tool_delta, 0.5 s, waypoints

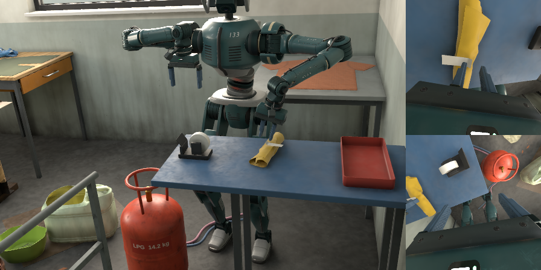R -102 502 1657, 0 100 0, -90 0 44, 110. L 197 691 1529, -21 97 10, -88 -23 42, 30. Base. Camera 769, -3 40 92, 100 7 0

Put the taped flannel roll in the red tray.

R500500500 L500477535506500501538 B500500500
